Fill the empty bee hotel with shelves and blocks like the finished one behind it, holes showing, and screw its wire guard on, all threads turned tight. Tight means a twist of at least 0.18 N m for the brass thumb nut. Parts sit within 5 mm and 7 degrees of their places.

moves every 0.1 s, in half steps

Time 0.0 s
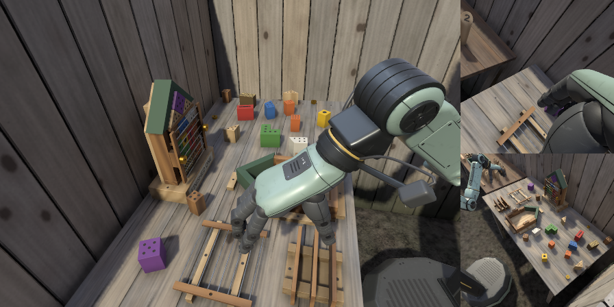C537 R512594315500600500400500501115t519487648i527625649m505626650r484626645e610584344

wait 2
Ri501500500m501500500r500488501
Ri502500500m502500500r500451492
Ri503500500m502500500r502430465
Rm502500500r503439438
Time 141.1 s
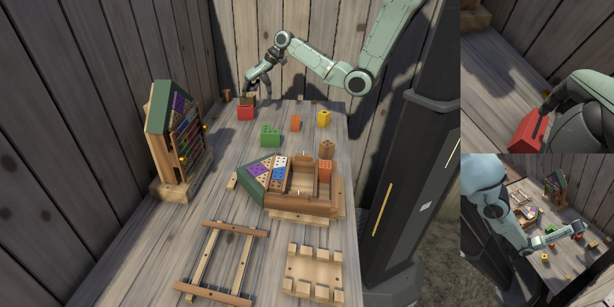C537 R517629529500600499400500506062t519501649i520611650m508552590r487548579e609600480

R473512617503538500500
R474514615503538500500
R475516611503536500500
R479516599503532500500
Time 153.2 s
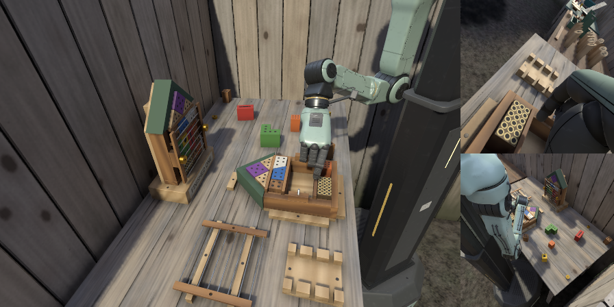C537 R550627403499600500470500405042t520514649i519598650m508552589r487548580e627602466

R459484612501510498500t500505500i500494500m500500499r500500499
R458488613503512500500t500498500i500499500m500500501r500500501
R455490614503512500500t500502500i500496500
R455494614503514500500m500500501r500500501
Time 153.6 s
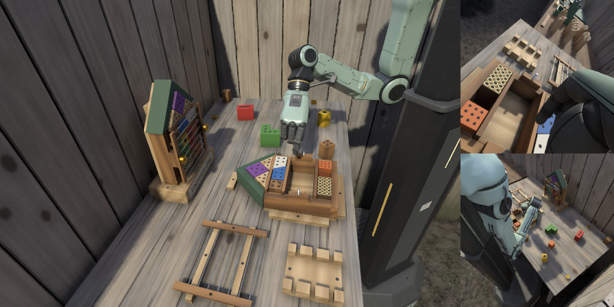C537 R540624427500600499462499408038t520516649i519594650m508552590r487548580e625602465

R457496615503516500500t500512499i501488499m500500498r500500498
R457496615503516500500t500501500i500499500m500501500r500500499
R457496615503518500500t499500500i500501500
R457498615503520500500t500498500m500500501r500500501
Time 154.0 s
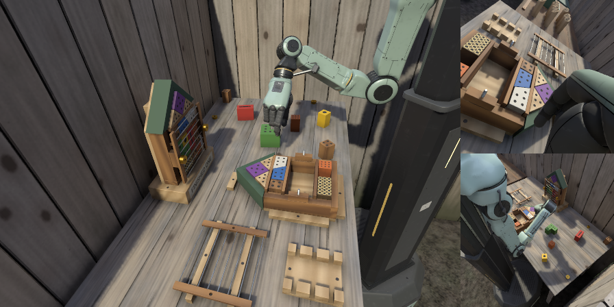C537 R530623452500600499451499413032t519521649i520590650m508553589r487548579e618602467

R457498615503522500500
R457498615503524500500
R457498615503526500500
R457500615502526501500
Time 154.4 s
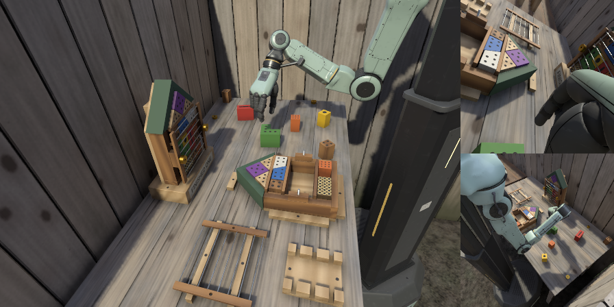C537 R521622477500600499436500423031t520521648i520591650m508552589r487548580e608600473

R457500615502528501500
R457500615503530500500
R457502615503530500500
R457502615502532501500
